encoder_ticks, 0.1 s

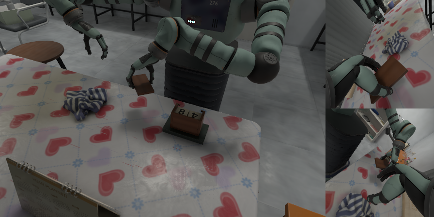R joints 44 83 -21 107 149 -96 -29, 439 -301 202, 0 0 -100, 1 100 0, 50, tips 13 8 105, 18 71 105, 4 70 105. L joints 78 21 -60 105 73 -94 73, 451 -114 136, 1 0 -100, -68 73 0, 54, tips 12 -7 104, 18 -73 105, 3 -73 105. Torso joints 185. Base. Camera 963 171 530, -70 -28 -66, -39 92 3
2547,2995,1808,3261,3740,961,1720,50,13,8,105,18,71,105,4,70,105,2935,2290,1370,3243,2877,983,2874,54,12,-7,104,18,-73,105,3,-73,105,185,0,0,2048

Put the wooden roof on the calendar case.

2547,2996,1808,3261,3740,961,1720,50,13,8,105,18,71,105,4,71,105,2916,2377,1368,3341,2883,875,3084,39,14,-18,104,18,-65,105,3,-69,105,185,0,0,2048
